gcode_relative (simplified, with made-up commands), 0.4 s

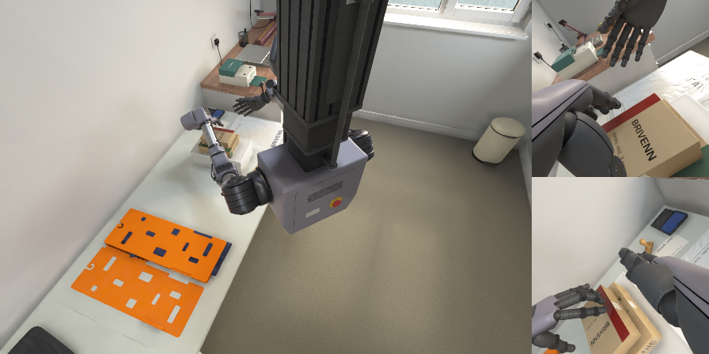R 700 -34 296, -30 91 -29, 88 15 -45, 29, tips 55 104 74, 30 143 97, 5 153 102, -20 145 97, -44 122 85. L 687 120 227, 1 -16 -99, -71 69 -12, 96, tips 15 21 119, 26 -111 122, 5 -115 120, -17 -115 117, -42 -113 95. Base. Camera -502 376 1259, 59 -26 -76, -45 -89 -4

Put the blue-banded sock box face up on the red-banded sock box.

T2 G91 G1 X-43.6 Y44.3 Z47.3
T2 M100 (little) 1.4 2.7 1.7
